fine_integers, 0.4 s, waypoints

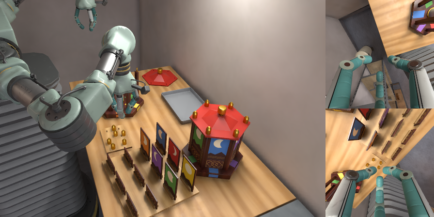R 330 -396 205, 0 0 -100, -100 7 0, 17, tips 0 -17 147, 14 8 147, -14 8 146. L 451 220 283, 0 0 -100, 0 -100 0, 43, tips 0 30 147, 25 -15 147, -25 -15 147. Base. Camera 60 -1008 713, 46 66 -60, 83 -55 4
33035,-39590,20540,21365,-23011,20,1722,0,-1679,14700,1421,838,14652,-1421,846,14617,45072,22037,28296,-31402,-13,33,4341,0,3023,14682,2548,-1475,14692,-2549,-1474,14692,0,0,0

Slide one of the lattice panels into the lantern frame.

32505,-41948,16948,26235,-17257,-11,1714,0,-1651,14755,1391,777,14674,-1447,871,14631,45060,22018,28307,-31406,-14,38,4362,0,3021,14686,2573,-1502,14702,-2578,-1495,14702,0,-4,2
